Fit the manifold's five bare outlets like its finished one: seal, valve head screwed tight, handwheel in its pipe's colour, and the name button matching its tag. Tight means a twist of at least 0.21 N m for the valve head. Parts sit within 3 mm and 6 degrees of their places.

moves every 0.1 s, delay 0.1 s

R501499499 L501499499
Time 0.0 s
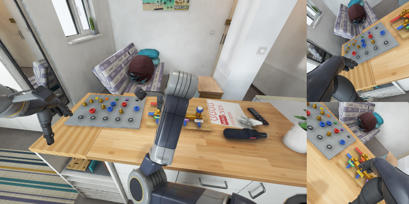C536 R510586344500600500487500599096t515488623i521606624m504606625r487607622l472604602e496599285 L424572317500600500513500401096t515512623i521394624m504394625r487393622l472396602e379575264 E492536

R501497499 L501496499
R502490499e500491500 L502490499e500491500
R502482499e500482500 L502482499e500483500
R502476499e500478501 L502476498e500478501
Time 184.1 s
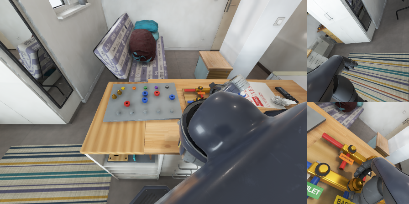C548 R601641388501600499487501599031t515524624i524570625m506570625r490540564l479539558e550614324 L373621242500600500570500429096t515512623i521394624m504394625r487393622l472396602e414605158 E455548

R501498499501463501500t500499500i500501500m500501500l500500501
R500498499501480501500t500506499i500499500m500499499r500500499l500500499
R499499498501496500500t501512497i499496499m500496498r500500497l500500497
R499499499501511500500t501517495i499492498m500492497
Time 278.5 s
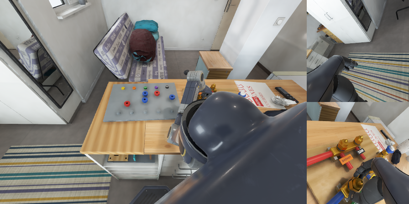C548 R578641388500600499582500557034t516522625i523571626m507571625r490542559l478541553e530627309 L373621242500600500570500429096t515512623i521394624m504394625r487393622l472396602e414605158 E455548

R500499499501452501500l501498505
R500500499501452500500r499500503l501498503
R500500499501452500500l500500502
R501500499501452501500r500500502l500500502e523493509
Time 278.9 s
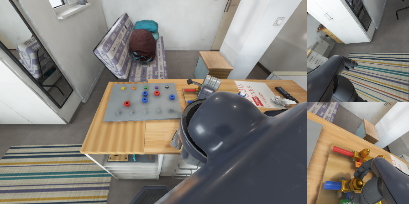C548 R578641388501600499523500597036t515521625i524572626m507572625r490542563l479540558e536628308 L373621242500600500570500429096t515512623i521394624m504394625r487393622l472396602e414605158 E455548

R501500499500452501500r500500502
R501499499500452501500
R501499499500451501500t500509500i500491500m500492500r500499502
R501499499500451501500t500512500i500488500m500488500
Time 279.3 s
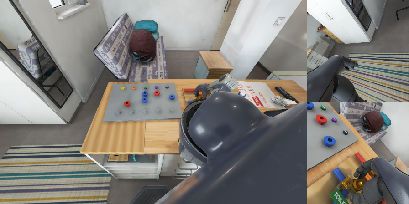C548 R578641387500600500451501587033t516523625i524570626m507570625r490541565l479540559e548621315 L373621242500600500570500429096t515512623i521394624m504394625r487393622l472396602e414605158 E455548

R501499499501460501500t500504499i500497499m500499499
R501499498501474500500t500514496i499496498m499496498r500500499l500500499
R500499498500487500500t501526490i498491496m499490495r500500497l500500497
Rt502532487i498485495m499485494l501500497
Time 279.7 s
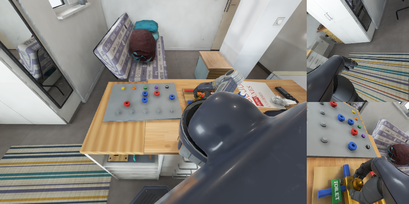C548 R578641387500600500419500559023t517528624i523565625m506567625r490541565l478540558e556614320 L373621242500600500570500429096t515512623i521394624m504394625r487393622l472396602e414605157 E455548

Rt500523492i499489497m500489496r500500497
Rt500525491i499487496m500487495r500500497l501501498
Rt500528489i498486495m500486494l501501498
R499498499500502500500t501531487i498485495m500485494r500500497l500500498
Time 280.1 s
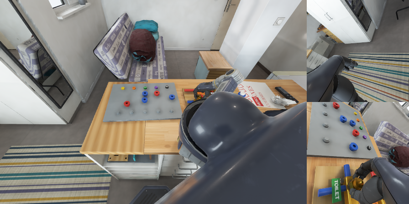C548 R578641387500600500419500559021t516529624i524564625m506566625r490541561l479540555e556614321 L373621243500600500570500429096t515512623i521394624m504394625r487393622l472396602e414605158 E455548

R499498499500515500500l500500498
R499499500500536500500r500501497l500500498
R499499500500550499500t503532487l500501498
R499499500500554499500
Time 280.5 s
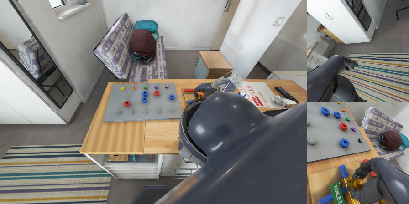C548 R578641387500600499454501589021t514529624i525563625m506566625r490541558l479541553e547621315 L373621243500600500570500429096t515512623i521394624m504394625r487393622l472396602e414605158 E455548

R500499500501555500500i497487496r500501498l500501498
R501499500501556500500
R501498500500554499500
R501498499500550499500
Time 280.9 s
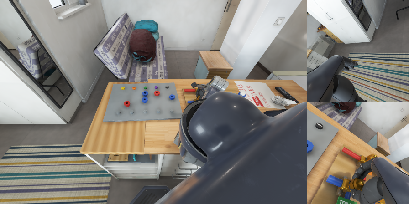C548 R578641388499600499534501594021t514529624i524563625m506567625r490542556l478542551e536628307 L373621243500600500570500429096t515512623i521394624m504394625r487393622l472396602e414605158 E455548

R501498499501545499500
R502498499501541499500t506531487i497486495m499483493r499501500
R502498499500536500500
R502498498500531500500t506524491i498490496m499487494r500501499
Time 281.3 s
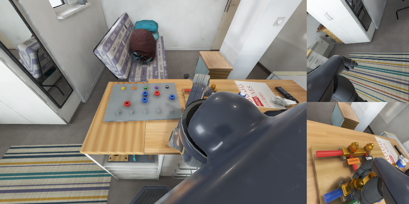C548 R578641388499600500582500557021t513529624i524563625m506567625r490543556l478542551e531627309 L373621242500600500570500429096t515512623i521394624m504394625r487393622l472396602e414605157 E455548

R502498498500527499500t506525491i498489496
R502498498500524500500t508529489i497488496m499485494
R502498497500521500500t509532487i497487496m499483493
R502498496499518500500t508531487m499482492
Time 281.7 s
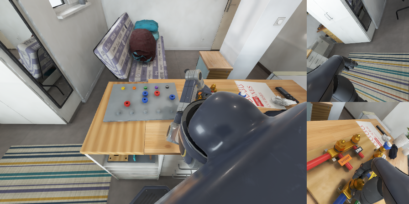C548 R578641388500600501597500524020t513530624i524562625m506568625r490543555l478542551e528624314 L373621242500600500570500429096t515512623i521394624m504394625r487393622l472396602e415605157 E455548

R502498495499516500500m499481492
R502498495499514500500t509530487
R502498494500512500500
R502498494500510500500
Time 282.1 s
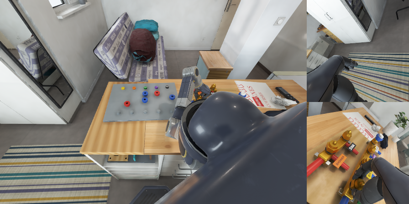C548 R578641388500600501600500505019t512530624i524561625m506568625r490543555l478542551e528622318 L373621242500600500570500429096t515512623i521394624m504394625r487393622l472396602e415605156 E455548

R502498494499507500500t511531487
hold
R502498493
hold
Rt513531487m499480491
R500498497500500500500
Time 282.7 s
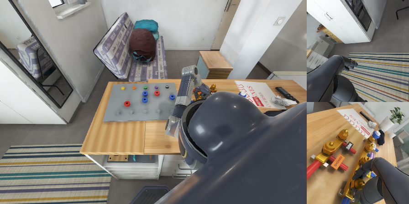C548 R578641388500600500600500500019t512530624i524560625m506568625r490543555l478542551e527621319 L373621242500600500570500429096t515512623i521394624m504394625r487393622l472396602e415605156 E455548

hold
hold
hold
R500499497500500500500t503528488i497487495m499476490
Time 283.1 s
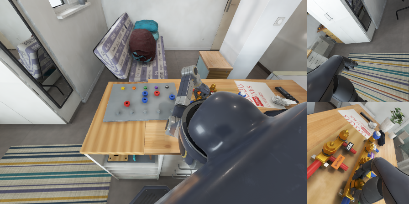C548 R578641389501600501600499501010t524538622i523559624m506567625r490543555l478542551e527621319 L373621242500600500570500429096t515512623i521394624m504394625r487393622l472396602e414605157 E455548

R498498496t493519491m499482493
Rt493511495m499485494
Ri499488496m499484494
R495498496
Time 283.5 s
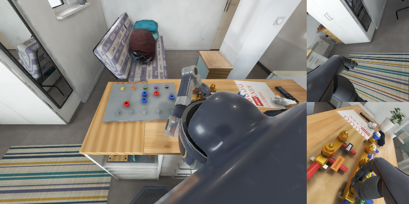C548 R578641389501600501600499501000t526551617i522558624m506563625r490543555l478542551e526621319 L372620242500600500570500429096t515512623i521394624m504394625r487393622l472396602e413605157 E455548

Rt493511494m499483493
Rt494509495i499489496m499484493r499500501l500500501
Rt494495500i500499499m499493496r500499502l501499502
Rt490477505i501512502m500505499r500498506l501498505
Rt489467506i501517502m500510500r500498509l501498507
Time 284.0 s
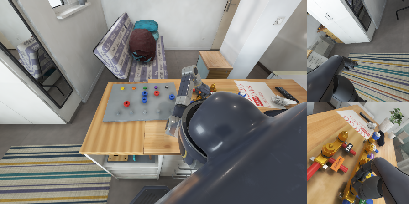C548 R578641389501600501600499500000t526550617i523559624m506563625r490542557l478541552e526621319 L372620242500600500570500429096t515512623i521394624m504394625r487393622l472396602e413605157 E455548

Rt488464507i501515502m500510500l500499506
Rt486467505m500508500
Rt495489501i500502500r500500502l500500502
Rt500501500m500501500
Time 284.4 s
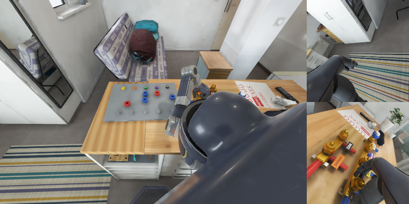C548 R578641389501600501600499501046t513514623i524575627m506575625r490541565l478539559e528621320 L373621242500600500570500429096t515512623i521394624m504394625r487393622l472396602e415605158 E455548

R502500499t502507500i500499499m500498500
R502499497499502501500
R502496495
R501490496t501502501
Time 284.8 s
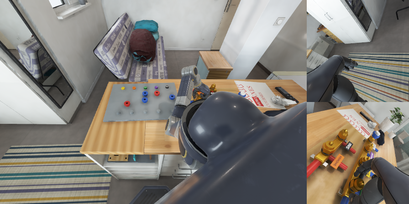C548 R578641388500600500600500499040t515519623i524574626m506574625r490541566l479539560e527621320 L373621242500600500570500429096t515512623i521394624m504394625r487393622l472396602e414605157 E455548

R500482498
R498472500500499500500
R492466500500495500500
R483464501500489500500
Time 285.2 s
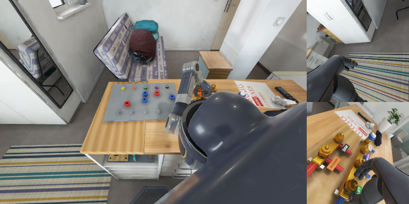C548 R577631388500600500600500501039t515520624i524574626m506574625r490541566l479539560e527618323 L373621242500600500570500429096t515512623i521394624m504394625r487393622l472396602e414605158 E455548

R475468502500484500500t500494500i500506500m500506500
R470477503500482500500
R468486504500482500500
R467493504500482501500
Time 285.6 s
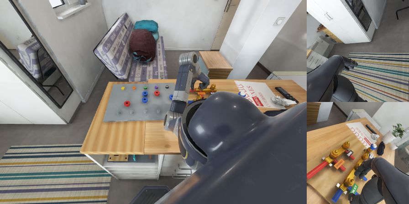C548 R566619390500600500597499525048t515516624i524579626m506579625r490541566l479539560e524618324 L373621242500600500570500429096t515512623i521394624m504394625r487393622l472396602e414605158 E455548

R466498504500482501500t500499500
R466501504500482500500
R466503504500482500500
R466505503500482500500
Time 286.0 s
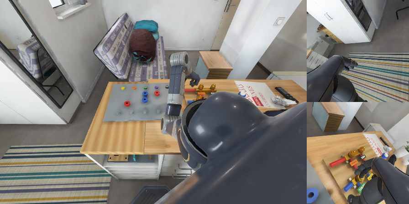C548 R550619392500600500586500551050t515514624i524580626m506579625r490541566l479539560e521620320 L373621242500600500570500429096t515512623i521394624m504394625r487393622l472396602e414605157 E455548

R467505503500482501500
R467506503500482501500
R466506502500482500500
R466506501500482500500
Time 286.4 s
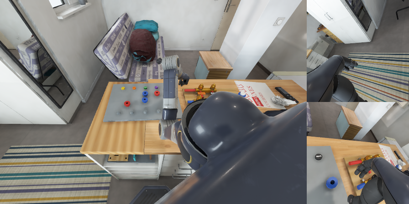C548 R535621393500600500569500572051t515514624i524580626m506580625r490541566l479539560e518623316 L373621242500600500570500429096t515512623i521394624m504394625r487393622l472396602e414605158 E455548

R466505501500482501500
R466506500500483501500
R466506500500482500500
R467506499500482500500
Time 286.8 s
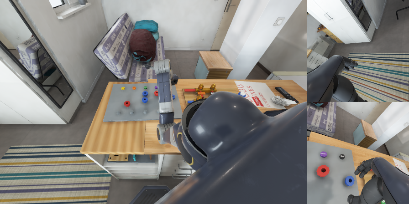C548 R519624394500600500547500588051t515514624i524580626m506580625r490541566l479539560e517624313 L373621242500600500570500429096t515512623i521394624m504394625r487393622l472396602e415605158 E455548

R467506498500482501500
R467506497500482501500
R467505497501482501500
R467505496501483500500
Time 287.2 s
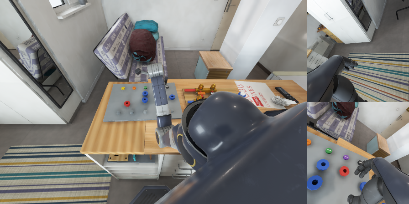C548 R504627393500600500520500598051t515514624i524580626m506580625r490541566l479539560e516625310 L373621242500600500570500429096t515512623i521394624m504394625r487393622l472396602e415605158 E455548

R466506495500482500500
R467507495500482501500
R467506494500482501500
R467505494500482500500
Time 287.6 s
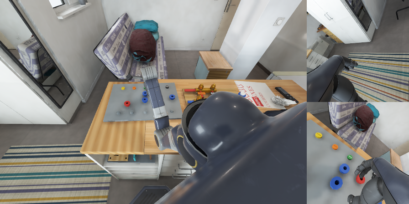C548 R489630392500600500493500600051t515514624i524580626m506580625r490541566l479539560e514626309 L373621242500600500570500429096t515512623i521394624m504394625r487393622l472396602e415605158 E455548

R467506494500482500500
R467507493500482501500
R466507493500483501500
R465507493500483501500
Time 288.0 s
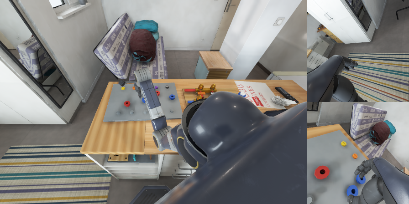C548 R473633389500600500465500594051t515514624i524580626m506580625r490541566l479539560e513625309 L373621242500600500570500429096t515512623i521394624m504394625r487393622l472396602e415605158 E455548

R465508493500485500500
R468509493500490500500
R473510494500494501500
R483511496
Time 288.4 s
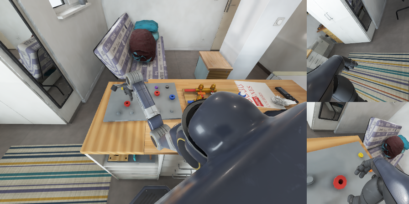C548 R458637386500600499448501585051t515514624i524580626m506580625r490541566l479539560e510624309 L373621242500600500570500429096t515512623i521394624m504394625r487393622l472396602e415605157 E455548

R490509497501499501500
hold
R501500499500500500500
hold
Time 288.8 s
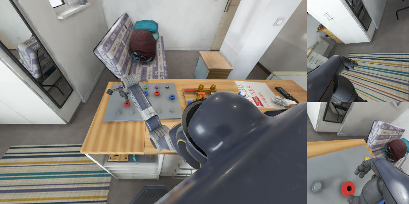C548 R454640385500600500446500584051t515514624i524580626m506580625r490541566l479539560e510625309 L373621242500600500570500429096t515512623i521394624m504394625r487393622l472396602e415605158 E455548

hold
R501500500
hold
R502506501
R503514502
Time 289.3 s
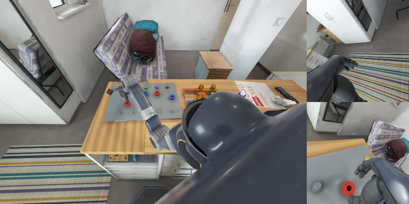C548 R454641386500600500446500584051t515514624i524580626m506580625r490541566l479539560e510625308 L373621242500600500570500429096t515512623i521394624m504394625r487393622l472396602e415605158 E455548

R504518502
R503518501
R502516500
R502514500t500503500i500497500m500498500
